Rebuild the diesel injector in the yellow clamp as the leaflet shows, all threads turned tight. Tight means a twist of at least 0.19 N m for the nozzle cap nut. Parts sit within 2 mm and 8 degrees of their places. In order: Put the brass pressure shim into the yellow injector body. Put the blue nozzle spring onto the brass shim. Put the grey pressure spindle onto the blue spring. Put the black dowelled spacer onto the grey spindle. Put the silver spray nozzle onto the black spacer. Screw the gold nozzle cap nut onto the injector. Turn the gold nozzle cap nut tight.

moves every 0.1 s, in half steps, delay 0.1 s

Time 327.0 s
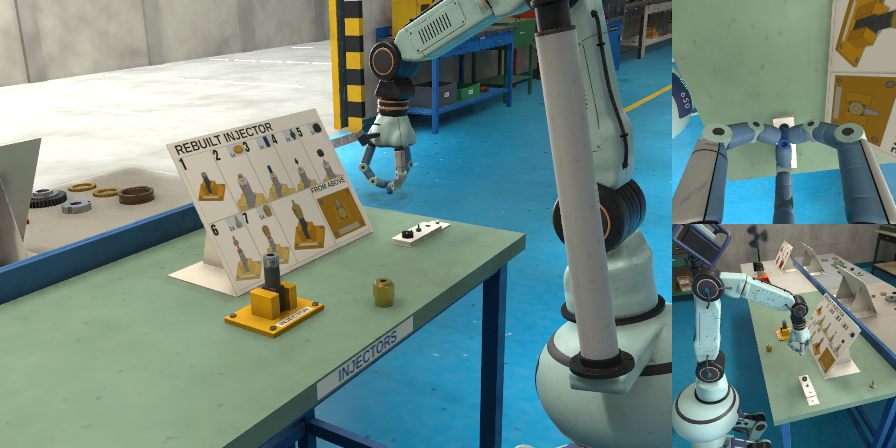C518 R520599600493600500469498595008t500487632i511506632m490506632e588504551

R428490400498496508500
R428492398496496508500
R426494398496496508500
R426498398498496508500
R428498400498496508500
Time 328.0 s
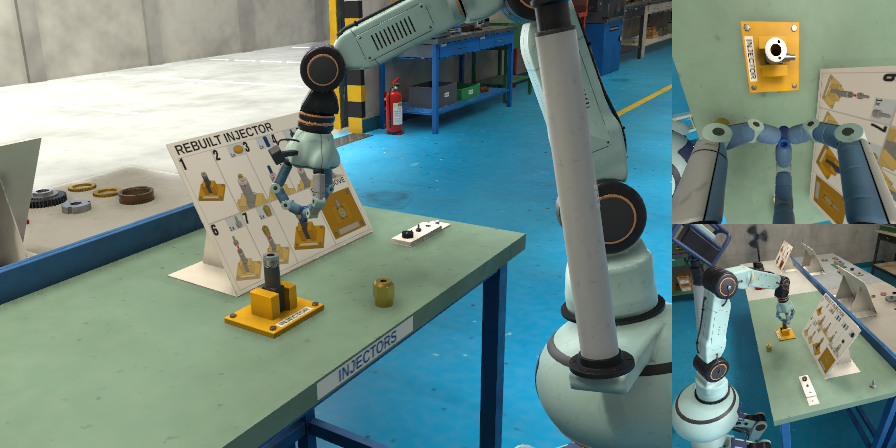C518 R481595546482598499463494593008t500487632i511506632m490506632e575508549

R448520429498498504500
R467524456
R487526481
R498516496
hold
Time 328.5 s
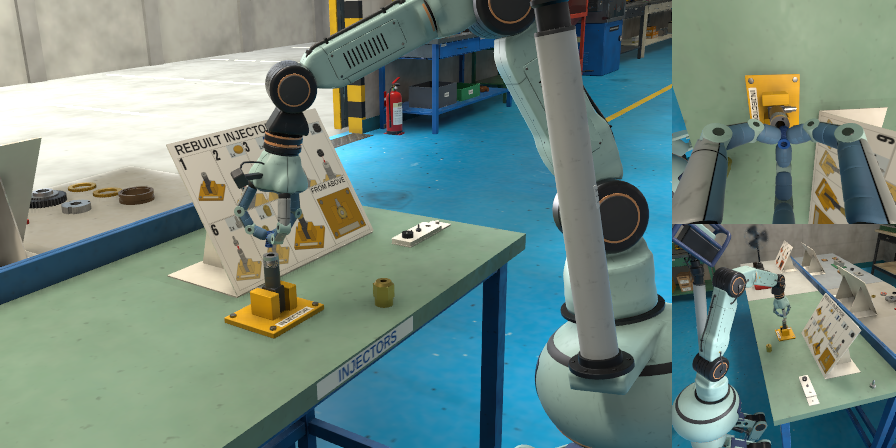C518 R469600530480598499462493592008t500487632i511506632m490506632e563512545

hold
hold
R500506500498500500500
R500512498
R502512500
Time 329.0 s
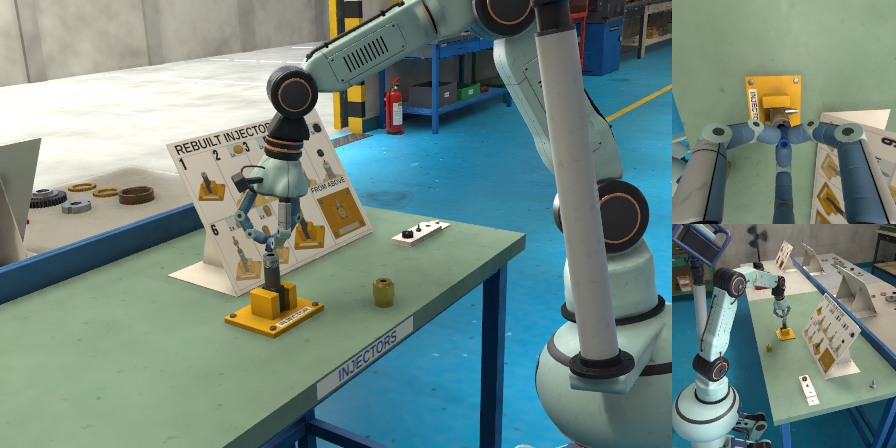C518 R469601530479598497462494592008t500487632i511506632m490506632e563512545

R504508500
R504504500
R502504500
R498506500501500488500
R494508500502500474500
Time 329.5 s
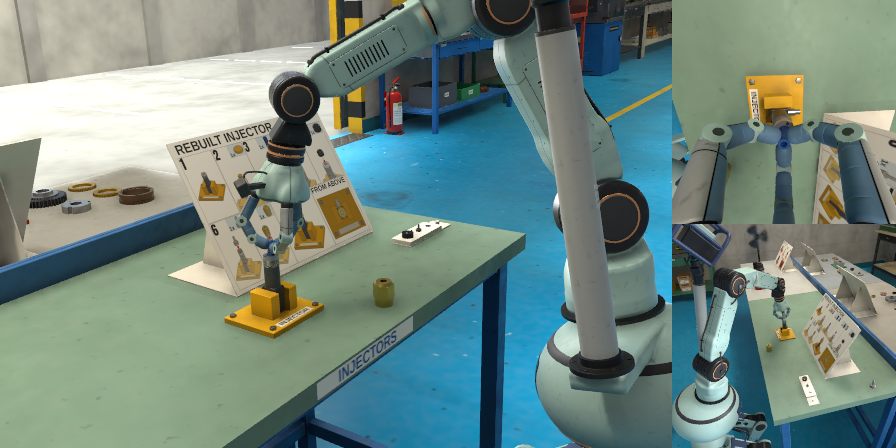C518 R470603530480598498462495592008t500487632i511506632m490506632e563512545

R492510498502500472500t500502500i497498499m503498498
R494512498503500478500t500501500i498498499
R498508500503500486500
hold
R500502500500500500500t500502499i497498498
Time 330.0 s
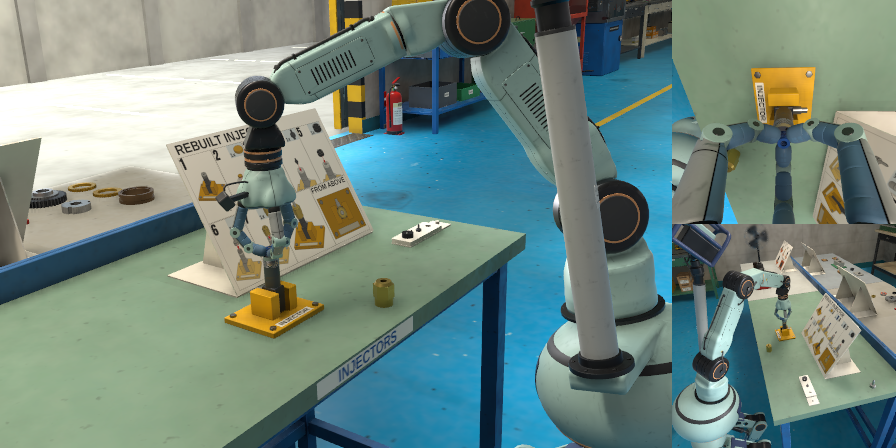C518 R469606530500600500461500592009t500487632i511505632m490505632e551519543

hold
hold
Rm502499498
Rt500501500i499499500m501500500
Rt500499500i501501500m499501500
Rt500496500i503502500m497502500
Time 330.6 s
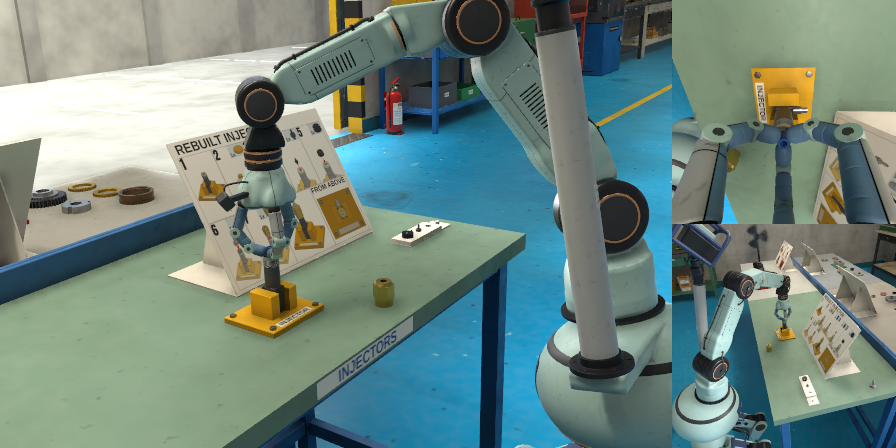C518 R469606530499600499461500592009t500487632i511505632m489505632e551519543

Rt500495500i504502500m496502500
hold
R500500500
Ri502501500
Rt500499500
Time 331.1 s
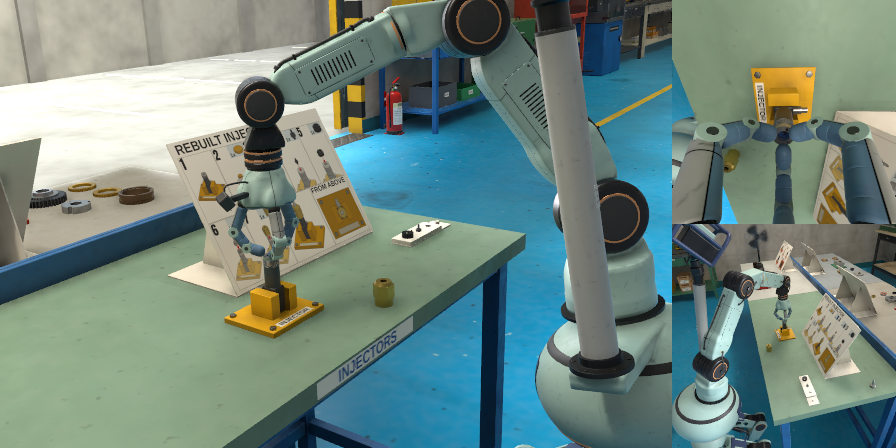C518 R469606530499600499461500592018t500482632i515507632m486508632e551519543

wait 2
R500488500m499501500
R504478506
R520474527i500501500m499501500
R537476552
R555482575
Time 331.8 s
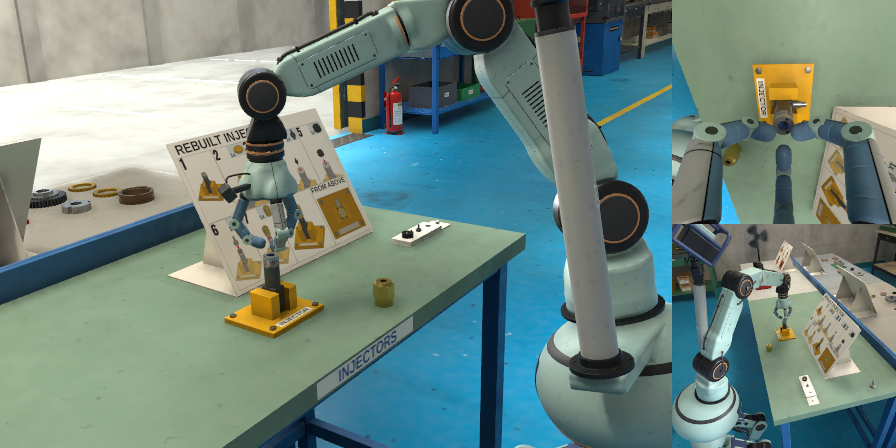C518 R471602532499600500461500592020t500482632i516508632m485508632e554517544

R566488592
R570494598
R570498596
R570502598
R570502598i500501501
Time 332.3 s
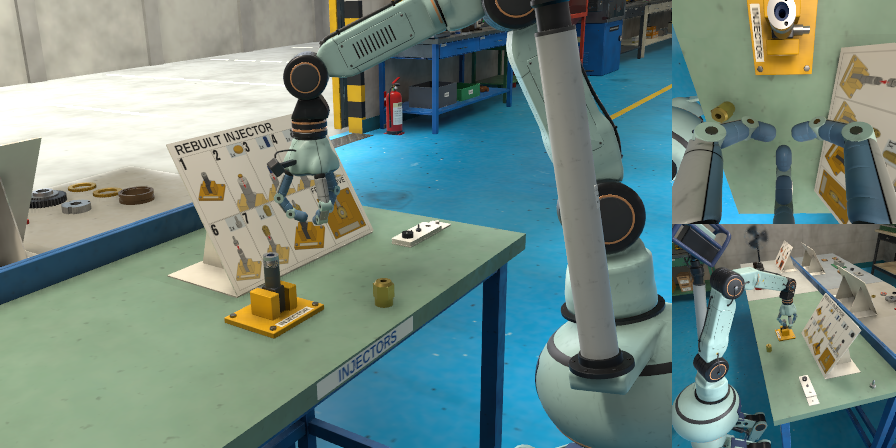C518 R488599556499600499461500592020t500482632i516509632m484509632e571509551

R570504596
R570504596
R570506596
R570510598
R570514598
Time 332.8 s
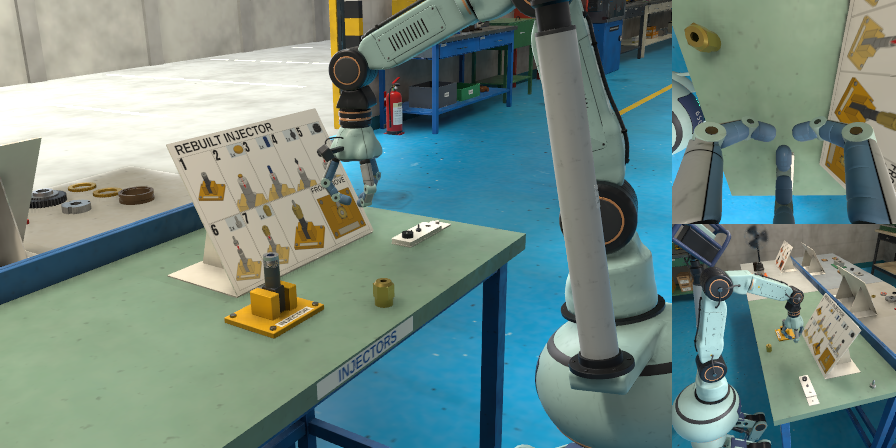C518 R507600582499600499461500592021t500482632i516510633m484509632e583506552

R570516598502500498500
R568520596
R568528596
R566540592
R561552588
